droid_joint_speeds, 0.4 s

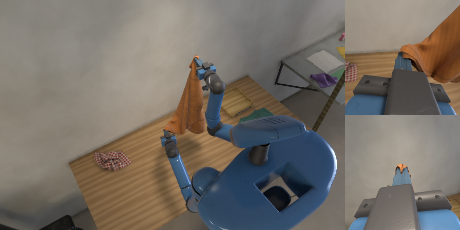R joints -20 67 117 -28 -92 -2, 645 -125 1717, 99 -14 2, -14 -99 1, 3. L joints -9 11 102 14 -40 -14, 689 81 1177, 91 -31 -28, -32 -95 -1, 2. Torso joints 837. Base. Camera -347 618 2741, 56 -32 -77, -53 -85 -3

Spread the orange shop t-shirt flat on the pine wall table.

[0.12, -0.25, 0.20, 0.20, 0.03, 0.04, 1.00, 0.06, -0.01, 0.25, -0.09, -0.13, 0.11, 1.00, 0.000, 0.000, 0.000, 0.000]
